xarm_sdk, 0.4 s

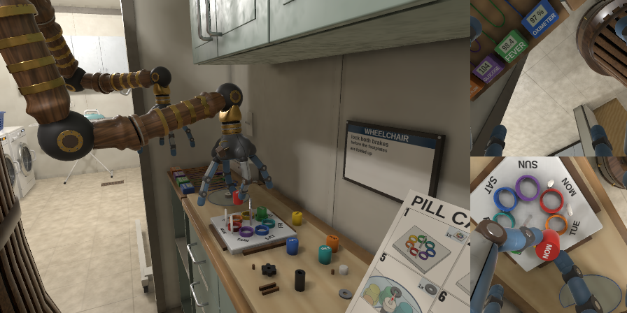R 588 -163 133, 2 -11 -99, -5 99 -11, 26, tips 0 -24 177, 117 0 177, 0 22 177, -116 0 176. L 483 293 200, 0 0 -100, 0 -100 0, 195, tips 0 110 179, 110 0 179, 0 -110 179, -110 0 179. Base. Camera 242 -894 457, 41 88 -25, 90 -43 -3
right.set_servo_cartesian([587.9, -163.4, 132.5, -173.8, 0.7, -177.0])
right.set_gripper_position(114)
right.move_thumb(0.0, -23.6, 177.5)
right.move_index(117.0, 0.0, 176.6)
right.move_middle(0.1, 22.2, 177.3)
right.move_ring(-116.3, 0.0, 176.4)
left.set_servo_cartesian([483.0, 292.8, 200.2, 180.0, 0.1, 0.0])
left.set_gripper_position(850)
left.move_thumb(0.0, 109.7, 178.8)
left.move_index(109.8, 0.0, 178.8)
left.move_middle(0.0, -109.8, 178.8)
left.move_ring(-109.8, 0.0, 178.8)
base.move(0.0, 0.0, 0.0)

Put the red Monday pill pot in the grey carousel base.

right.set_servo_cartesian([560.1, -197.6, 95.8, -173.7, 0.1, -188.1])
right.set_gripper_position(51)
right.move_thumb(0.0, -17.9, 174.7)
right.move_index(117.2, 0.0, 176.4)
right.move_middle(0.0, 13.7, 173.3)
right.move_ring(-116.2, 0.0, 176.4)
left.set_servo_cartesian([482.9, 292.8, 200.3, 180.1, 0.1, 0.0])
base.move(-0.1, 0.0, 0.0)
